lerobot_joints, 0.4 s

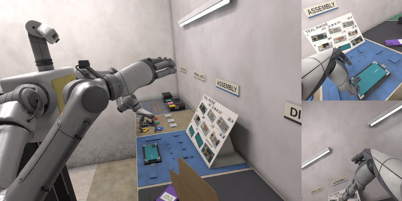R joints 13 59 18 129 -103 40 -113, 508 -221 553, 36 90 -24, 88 -24 41, 104, tips 9 -10 133, 25 112 135, 7 113 135, -11 113 131. L joints 32 83 -81 138 1 -40 102, 436 246 134, -4 -29 -96, -99 13 0, 47, tips 12 -7 133, 16 -93 135, 7 -47 80, -11 -43 71. Torso joints 836. Base. Camera 512 -777 628, -4 96 -28, 99 0 -13
{"right_j1.pos": 13.2, "right_j2.pos": 58.9, "right_j3.pos": 18.4, "right_j4.pos": 129.4, "right_j5.pos": -103.0, "right_j6.pos": 39.8, "right_j7.pos": -113.5, "right_grip.pos": 100, "right_thumb_x.pos": 8.8, "right_thumb_y.pos": -10.0, "right_thumb_z.pos": 133.1, "right_index_x.pos": 24.9, "right_index_y.pos": 112.2, "right_index_z.pos": 134.9, "right_middle_x.pos": 6.5, "right_middle_y.pos": 112.7, "right_middle_z.pos": 135.3, "right_ring_x.pos": -11.4, "right_ring_y.pos": 113.1, "right_ring_z.pos": 131.4, "left_j1.pos": 32.4, "left_j2.pos": 83.2, "left_j3.pos": -81.3, "left_j4.pos": 138.0, "left_j5.pos": 0.9, "left_j6.pos": -40.4, "left_j7.pos": 101.8, "left_grip.pos": 45, "left_thumb_x.pos": 11.6, "left_thumb_y.pos": -7.4, "left_thumb_z.pos": 133.2, "left_index_x.pos": 15.8, "left_index_y.pos": -93.4, "left_index_z.pos": 134.7, "left_middle_x.pos": 7.1, "left_middle_y.pos": -47.3, "left_middle_z.pos": 79.9, "left_ring_x.pos": -10.7, "left_ring_y.pos": -43.2, "left_ring_z.pos": 71.0, "t1.pos": 836.4, "forward.pos": 0.0, "left.pos": 0.0, "turn_left.pos": 0.0}

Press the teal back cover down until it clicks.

{"right_j1.pos": 13.2, "right_j2.pos": 59.0, "right_j3.pos": 18.4, "right_j4.pos": 129.3, "right_j5.pos": -103.0, "right_j6.pos": 39.8, "right_j7.pos": -113.5, "right_grip.pos": 100, "right_thumb_x.pos": 8.8, "right_thumb_y.pos": -9.9, "right_thumb_z.pos": 133.1, "right_index_x.pos": 24.9, "right_index_y.pos": 112.2, "right_index_z.pos": 134.9, "right_middle_x.pos": 6.5, "right_middle_y.pos": 112.7, "right_middle_z.pos": 135.4, "right_ring_x.pos": -11.4, "right_ring_y.pos": 113.0, "right_ring_z.pos": 131.4, "left_j1.pos": 34.0, "left_j2.pos": 92.0, "left_j3.pos": -80.8, "left_j4.pos": 136.0, "left_j5.pos": 6.0, "left_j6.pos": -23.3, "left_j7.pos": 96.3, "left_grip.pos": 45, "left_thumb_x.pos": 11.8, "left_thumb_y.pos": -8.0, "left_thumb_z.pos": 133.1, "left_index_x.pos": 15.9, "left_index_y.pos": -93.3, "left_index_z.pos": 134.8, "left_middle_x.pos": 7.1, "left_middle_y.pos": -47.4, "left_middle_z.pos": 80.6, "left_ring_x.pos": -10.6, "left_ring_y.pos": -43.3, "left_ring_z.pos": 71.7, "t1.pos": 836.5, "forward.pos": 0.1, "left.pos": -0.1, "turn_left.pos": 0.0}
